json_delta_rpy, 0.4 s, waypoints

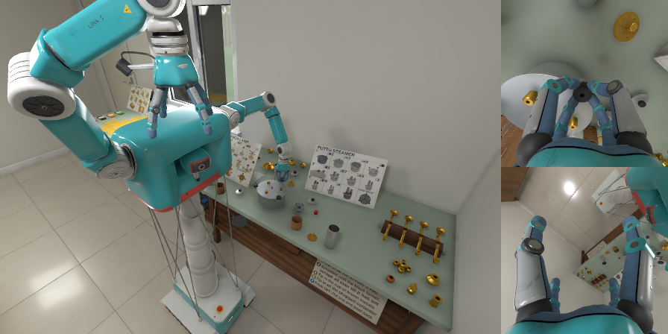R 364 -210 787, 0 0 -100, 0 100 0, 126, tips 0 -73 123, 72 0 123, 0 72 123, -72 0 123. L 190 559 112, 1 0 -100, 3 100 0, 20, tips 0 14 123, 18 0 123, 0 -19 123, -15 0 122. Base. Camera 753 -483 970, -51 66 -55, 79 61 0

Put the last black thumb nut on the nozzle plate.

{"right": {"position": {"x": 0.3, "y": 0.8, "z": 0.1}, "thumb": {"thumb_x": 0.0, "thumb_y": 0.1, "thumb_z": 0.0}, "index": {"index_x": -0.1, "index_y": 0.0, "index_z": 0.0}, "middle": {"middle_x": 0.0, "middle_y": -0.1, "middle_z": 0.0}, "ring": {"ring_x": 0.1, "ring_y": 0.0, "ring_z": 0.0}}, "left": {"position": {"x": 0.9, "y": -1.8, "z": -3.2}, "rotation": {"roll": 0.1, "pitch": 0.1, "yaw": -53.0}, "grip": 0.04, "thumb": {"thumb_x": 1.0, "thumb_y": -14.1, "thumb_z": -7.1}, "index": {"index_x": -24.0, "index_y": -4.0, "index_z": -13.9}, "middle": {"middle_x": 5.0, "middle_y": 26.0, "middle_z": -14.0}, "ring": {"ring_x": 16.0, "ring_y": -4.0, "ring_z": -8.1}}}
